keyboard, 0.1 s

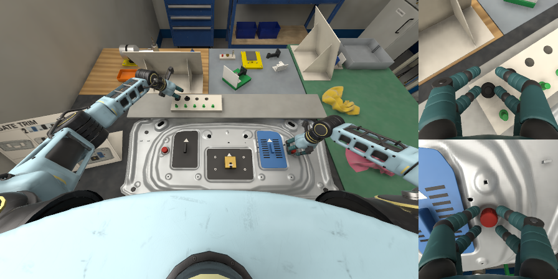R 414 640 251, 0 100 0, 99 0 -14, 24, tips 19 -20 131, 19 20 131, -19 20 131, -19 -20 131. L -173 573 562, 32 82 48, 83 0 -56, 21, tips 18 18 131, 19 -19 131, -19 -19 131, -19 18 131. Base. Head 0 64. Camera 634, 0 90 43, 100 0 0

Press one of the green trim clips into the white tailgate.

R> a7 r11 w4 q1 L> f2 x8 thumb 0 -2 0 index 0 1 0 middle 0 1 0 ring 0 -2 0
